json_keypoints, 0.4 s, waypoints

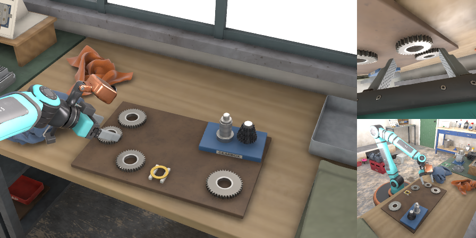R 519 -50 848, 62 -42 -67, 56 83 0, 85. Camera -295 -567 1642, 73 27 -63, 35 -94 -1
{"arm": {"points": [445.5, 0.7, 928.4, 489.8, -93.0, 848.3, 549.0, -6.3, 848.4]}}

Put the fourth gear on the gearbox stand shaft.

{"arm": {"points": [450.9, -2.8, 909.3, 495.1, -96.6, 829.3, 554.4, -10.0, 829.3]}}
